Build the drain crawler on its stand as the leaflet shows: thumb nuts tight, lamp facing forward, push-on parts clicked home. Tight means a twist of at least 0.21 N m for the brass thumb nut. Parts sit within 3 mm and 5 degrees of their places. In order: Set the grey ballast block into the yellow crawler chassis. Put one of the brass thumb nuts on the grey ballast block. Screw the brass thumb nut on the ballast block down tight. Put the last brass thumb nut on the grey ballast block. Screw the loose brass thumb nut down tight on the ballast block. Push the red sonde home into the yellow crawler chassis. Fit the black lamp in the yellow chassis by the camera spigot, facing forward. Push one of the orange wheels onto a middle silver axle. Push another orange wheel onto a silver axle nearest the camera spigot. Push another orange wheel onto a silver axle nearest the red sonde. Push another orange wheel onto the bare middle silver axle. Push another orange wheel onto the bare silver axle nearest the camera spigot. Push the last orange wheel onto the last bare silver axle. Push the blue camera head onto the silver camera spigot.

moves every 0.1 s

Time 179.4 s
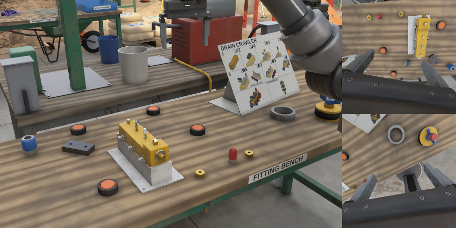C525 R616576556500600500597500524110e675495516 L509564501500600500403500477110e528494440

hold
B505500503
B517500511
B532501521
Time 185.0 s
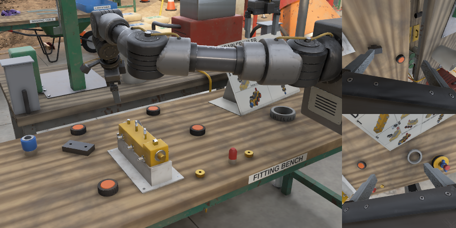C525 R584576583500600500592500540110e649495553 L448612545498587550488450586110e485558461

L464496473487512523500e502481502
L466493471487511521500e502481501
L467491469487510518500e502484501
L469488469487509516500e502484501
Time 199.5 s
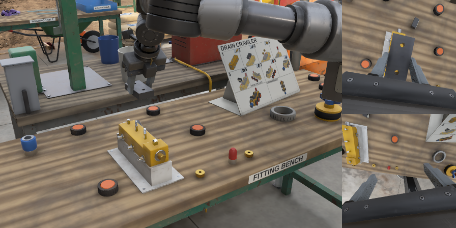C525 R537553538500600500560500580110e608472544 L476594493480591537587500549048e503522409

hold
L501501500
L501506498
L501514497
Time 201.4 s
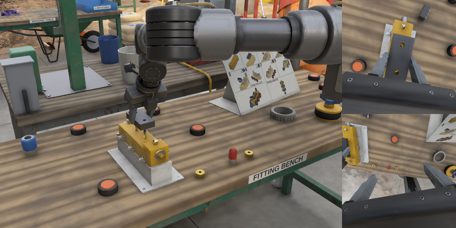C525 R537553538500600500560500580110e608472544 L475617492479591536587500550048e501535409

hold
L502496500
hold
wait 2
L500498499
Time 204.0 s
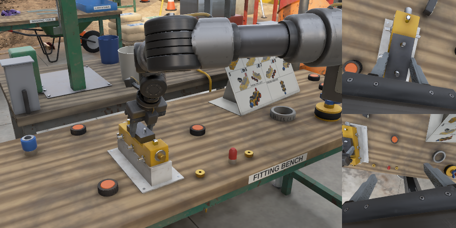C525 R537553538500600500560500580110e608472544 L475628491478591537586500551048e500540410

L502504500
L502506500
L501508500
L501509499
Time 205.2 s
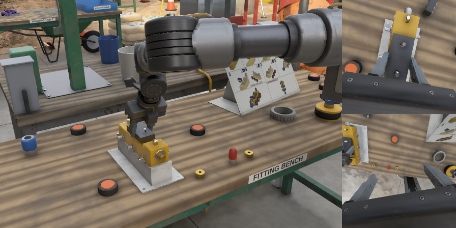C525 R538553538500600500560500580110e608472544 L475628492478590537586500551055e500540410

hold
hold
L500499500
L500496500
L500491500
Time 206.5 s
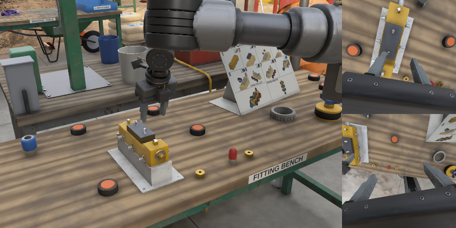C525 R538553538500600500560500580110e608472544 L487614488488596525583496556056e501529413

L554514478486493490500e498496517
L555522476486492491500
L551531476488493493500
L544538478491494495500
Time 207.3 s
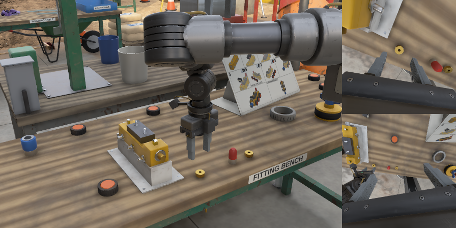C525 R538553538500600500560500580110e608472544 L519639473500600500573500569056e498543424

L504522499e500512504
L501512500e500505503
hold
L500501500
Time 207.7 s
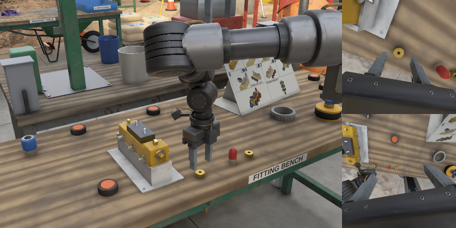C525 R538553538500600500560500580110e608472544 L520646473500600500573500569056e498546425

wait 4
L500500500
hold
hold
L499506500499499501500
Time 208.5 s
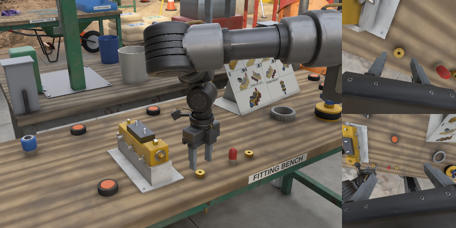C525 R538553538500600500560500580110e608472544 L520646473500600500573499569056e498546425

L499512500
L499518500
L499521500
L500518500
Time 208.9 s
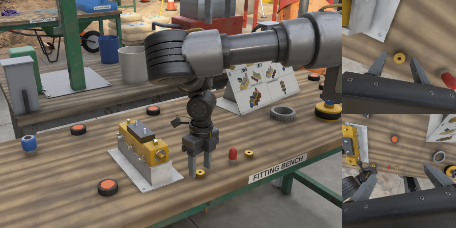C525 R538553538500600500560500580110e608472544 L520652473500600499572501569056e499551426

L500512500
L500506500
hold
hold
hold
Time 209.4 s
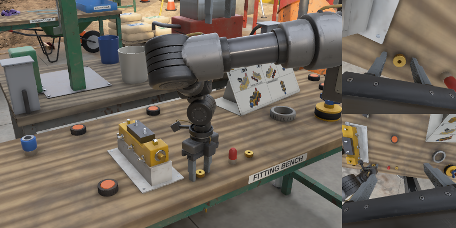C525 R538553538500600500560500580110e608472544 L520656473500600499572501569056e499553427

L500499500500500500460
L500499500500500500460
L501499500500500500460
L501500500500500500463
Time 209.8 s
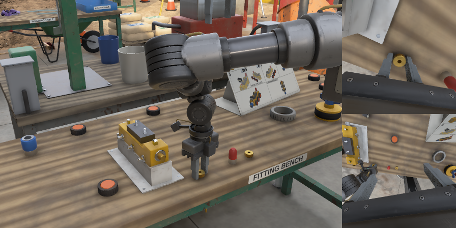C525 R538553538500600500560500580110e608472544 L520656473500600500572501569026e499553427

hold
hold
L500498500
L500494500
L500488501500498500500
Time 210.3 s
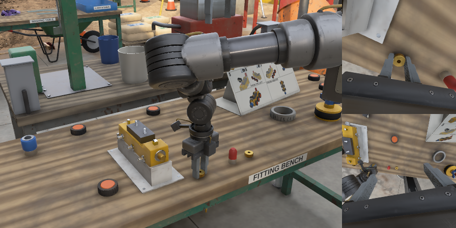C525 R538553538500600500560500580110e608472544 L520655473500600500572501569025e499553426

L500482501500495500500
L499476501501490500500
L498470501501482500500
L497468502501474499500
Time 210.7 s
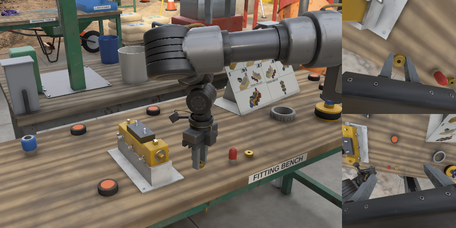C525 R538553538500600500560500580110e608472544 L519647473500600500565500576025e498547424

L495470503502469498500e500479492
L493470505502464498500
L491469505502460498500
L490469506501459498500
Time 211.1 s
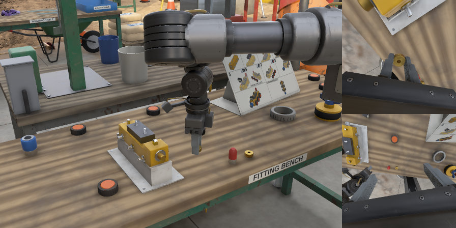C525 R538553538500600500560500580110e608472544 L517633475501600504517496598025e499539420

L488471507501459498500
L487473507500459498500
L485474507500459497500e502479498
L484475508500459497500e502474499
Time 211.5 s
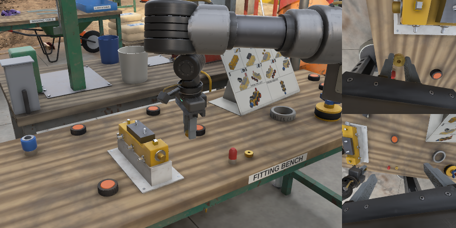C525 R538553538500600500560500580110e608472544 L511622477502600505461496592025e499532418

L483476508500460498500e502478500
L482479507500461498500e502487500
L481480507499460498500e503482504
L480482506499460498500e503482506
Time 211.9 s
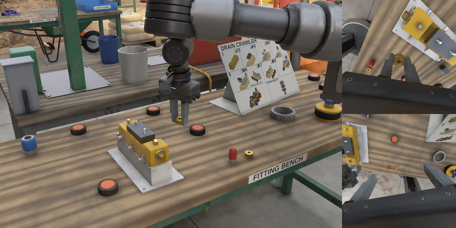C525 R538553538500600500560500580110e608472544 L505614480502600506422498563025e500525419

L479483506499461498500e502487505
L479486505499461498500e502489506
L477487506498460499500e502487510
L476489505498460499500e502489511
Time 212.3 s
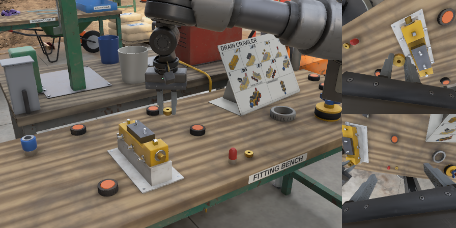C525 R538553538500600500560500580110e608472544 L496608482502600505401501512025e501519422

L477492504498461499500e501494510
L478496504498461499500
L478500504498460500500
L479505504498460500500e499501514
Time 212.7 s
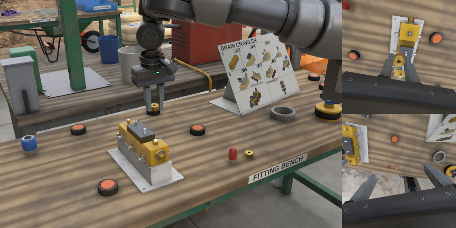C525 R538553538500600500560500580110e608472544 L486605484501600503413502452025e501519426

L482509503498461500500e499502513
L487514502499465500500e498507511
L491520501499469501500e497514508
L494522501499476501500e497515507
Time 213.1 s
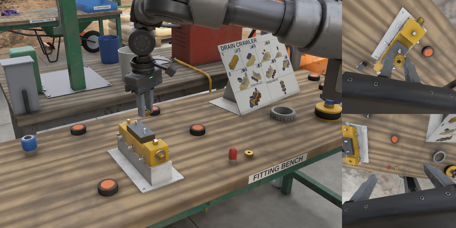C525 R538553538500600500560500580110e608472544 L480610485500600501442501418025e500521431

L497521501499484500500
L499516501500492500500
L501511500500497500500
L501506500
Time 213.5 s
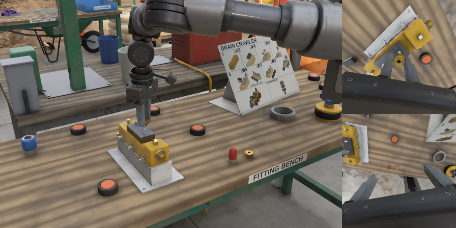C525 R537553538500600500560500580110e608472544 L479617485500600500460500408025e499526432

hold
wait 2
L500500500
L500502500
L500504500
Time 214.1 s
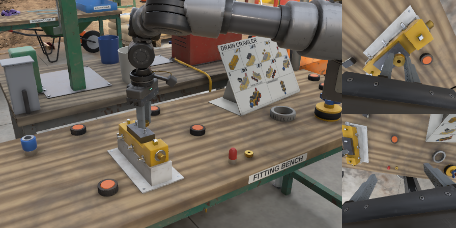C525 R538553538500600500560500580110e608472544 L479619485500600500460500408025e499527433

L500505500
L500505500
L500505500
L501506500
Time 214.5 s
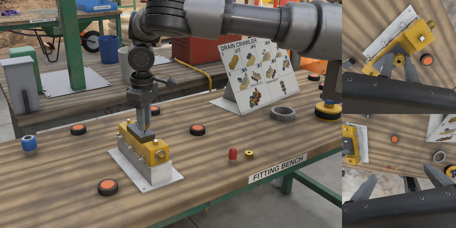C525 R538553538500600500560500580110e608472544 L479621485500600500460500408025e499528433

L500507500
L500507500
L499506500
L500505500
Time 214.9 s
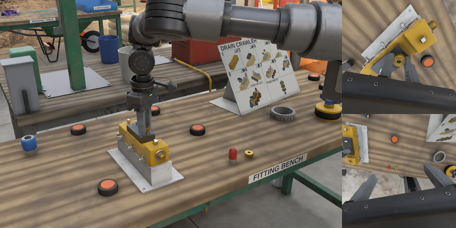C525 R538553538500600500560500580110e608472544 L479623485500600500460500408025e499529433

L499507500
L499509500
L499501500
hold
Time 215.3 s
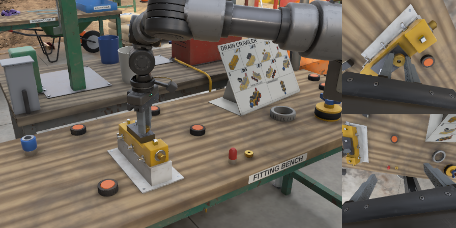C525 R538552538500600500560500580110e608472544 L479623485500600500460500408025e499530433

hold
hold
hold
hold
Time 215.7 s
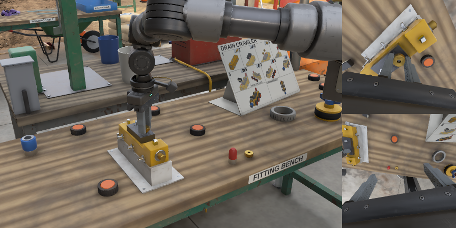C525 R538552538500600500560500580110e608472544 L479623485500600500460500408025e499530433

L499501500500522500500
L499501500500544500500
L499501500500557500500e502489505
L500501501500558500500e501493503
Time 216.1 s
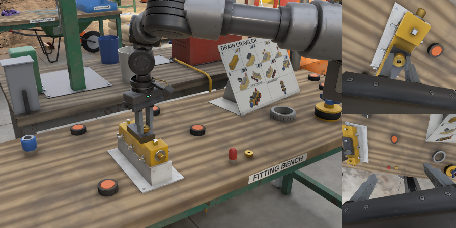C525 R538552538500600500560500580110e608472544 L479623485500600500429500429025e499528434

L500501501500559500500
L500501501500559500500e500500500
L500501501500558500500e500501500
L500501501500557500500
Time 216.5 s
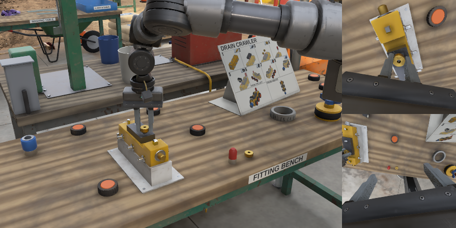C525 R538553538500600500560500580110e608472544 L479623485500600500401500513025e499527434

L500501501500558500500e500501501
L500501500500559500500
L500501500500559500500e499504499
L500501500500558500500
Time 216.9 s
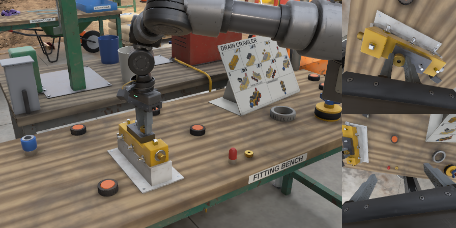C525 R538553538500600500560500580110e608472544 L479623485500600500433500574025e499527434

L500501500500557500500
L500501500500558500500e500501501
L500501500499558500500
L500501500500558500500e500502501
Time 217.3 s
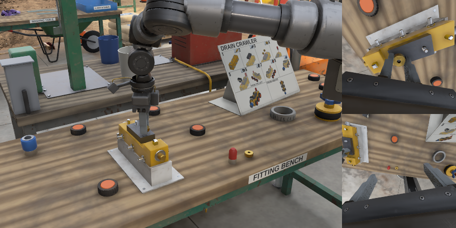C525 R538553538500600500560500580110e608472544 L479623485500600500517500599025e499526434

L500501500500558500500
L500501500500558500500e499505499
L500501500499558500500
L500501500500558500500e500501501
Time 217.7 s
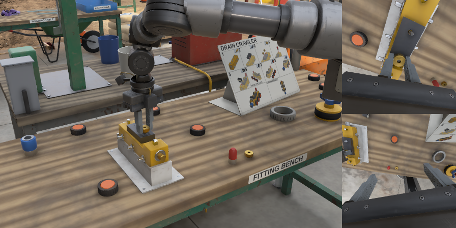C525 R538552538500600500560500580110e608471544 L479623485500600500577500564025e499527434

L500501500500558500500e500501500
L500501500500558500500
L500501500500558500500e500501501
L500501500500558500500
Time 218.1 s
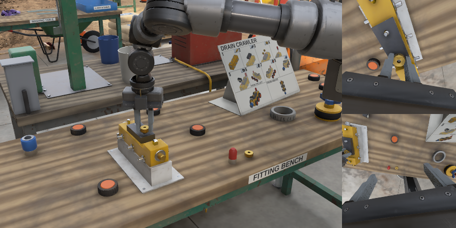C525 R538553538500600500560500580110e608472544 L479623485500600500598500479025e499527434

L500502500500558500500e499504499
L500502500500554500500
L500501500500536500500
hold
